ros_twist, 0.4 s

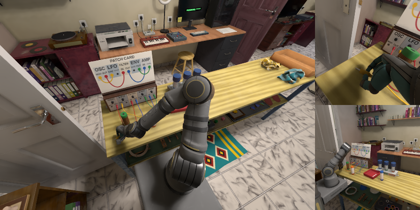R 361 232 25, -9 41 -91, 98 21 0, 2, tips 15 28 90, 15 48 91, 6 38 53. Base. Camera 11 130 669, 59 -24 -77, -37 -93 0

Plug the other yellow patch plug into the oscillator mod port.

twist: {linear: {x: 0.046, y: 0.026, z: 0.016}, angular: {x: 0.01, y: -0.03, z: -0.52}}
gripper: {position: 0.000}
thumb: {thumb_x: 0.002, thumb_y: 0.004, thumb_z: -0.002}
index: {index_x: 0.002, index_y: -0.004, index_z: -0.003}
middle: {middle_x: 0.000, middle_y: 0.000, middle_z: 0.000}
cmd_vel: {linear: {x: 0.000, y: 0.000}, angular: {z: 0.000}}
